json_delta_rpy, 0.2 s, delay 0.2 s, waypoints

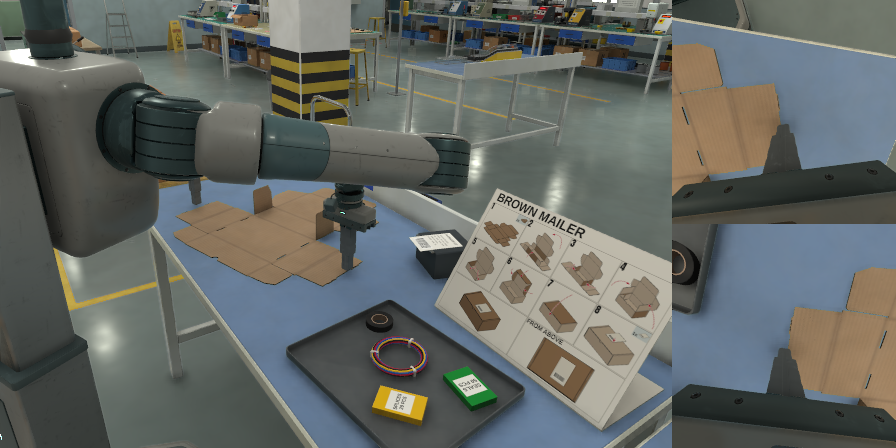R 554 -250 29, 0 0 -100, 12 99 1, 0. L 631 366 29, 0 0 -100, 12 99 0, 0. Base. Camera -416 -827 684, 76 48 -43, 54 -84 1

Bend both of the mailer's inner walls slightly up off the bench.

{"right": {"position": {"x": -7.0, "y": -0.5, "z": -19.1}, "rotation": {"roll": 0.1, "pitch": 0.2, "yaw": 0.0}}, "left": {"position": {"x": -5.8, "y": 2.3, "z": -18.6}, "rotation": {"roll": 0.2, "pitch": 0.1, "yaw": 0.0}, "grip": 0.01}}
